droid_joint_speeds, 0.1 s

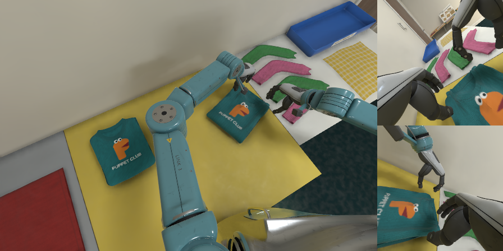R joints 64 36 -67 111 36 -71 65, 528 -79 103, 0 22 -98, 99 14 3, 49, tips 15 15 125, 21 79 126, 4 79 126. L joints 84 19 -85 65 81 -44 -5, 633 27 91, 3 -6 -100, -64 76 -6, 48, tips 15 -15 124, 21 -78 125, 4 -79 126. Torso joints 269. Base. Camera 189 265 722, 38 -1 -92, -3 -100 0

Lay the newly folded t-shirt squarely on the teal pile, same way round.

[-0.12, -0.18, 0.03, 0.02, -0.42, -0.37, 0.59, 0.49, 0.000, 0.000, 0.000, 0.000, 0.000, 0.000, 0.000, 0.000, 0.000, -0.02, -0.04, 0.03, -0.10, 0.10, -0.05, -0.09, 0.50, 0.000, 0.000, 0.000, 0.000, 0.000, 0.000, 0.000, 0.000, 0.000, 0.000, 0.000, 0.000, 0.00]
